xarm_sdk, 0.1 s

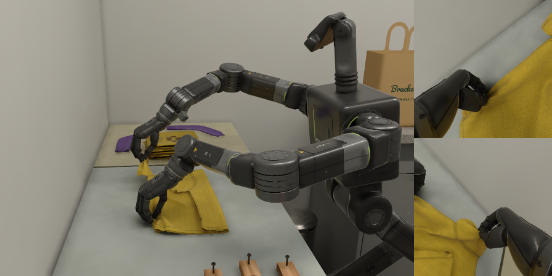R 655 -142 99, 12 0 -99, 96 27 12, 0, tips 15 49 120, 20 58 126, 4 57 125, -13 51 122, -28 53 109. L 629 93 14, 3 0 -100, -99 -10 -3, 0, tips 16 -42 122, 21 -56 124, 4 -58 124, -13 -56 122, -28 -57 110. Base. Camera 607 1147 587, -12 -94 -31, -99 12 1
right.set_servo_cartesian([654.9, -141.6, 99.4, 173.2, 1.9, 105.4])
right.set_gripper_position(0)
right.move_thumb(14.6, 49.0, 120.1)
right.move_index(20.3, 57.5, 125.6)
right.move_middle(3.5, 57.1, 124.9)
right.move_ring(-12.8, 50.5, 121.7)
right.move_little(-28.1, 53.1, 108.9)
left.set_servo_cartesian([628.9, 93.0, 14.1, -178.5, -0.1, -84.0])
left.set_gripper_position(0)
left.move_thumb(15.8, -42.3, 122.2)
left.move_index(21.0, -56.1, 124.4)
left.move_middle(4.1, -58.1, 124.2)
left.move_ring(-12.6, -55.5, 122.0)
left.move_little(-27.8, -57.3, 109.6)
base.move(0.0, 0.0, 0.0)

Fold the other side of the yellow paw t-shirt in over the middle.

right.set_servo_cartesian([655.0, -141.6, 99.3, 173.2, 1.9, 105.4])
right.move_thumb(20.5, 76.5, 102.8)
right.move_index(19.7, 33.6, 114.4)
right.move_middle(4.7, 45.0, 119.0)
right.move_little(-28.0, 53.1, 108.9)
left.set_servo_cartesian([627.0, 92.7, 12.7, -178.5, -0.1, -84.0])
left.set_gripper_position(5)
left.move_thumb(17.5, -58.3, 115.4)
left.move_index(19.9, -46.5, 121.0)
left.move_middle(4.1, -52.9, 122.9)
left.move_ring(-12.6, -53.1, 122.0)
left.move_little(-27.7, -54.9, 109.6)
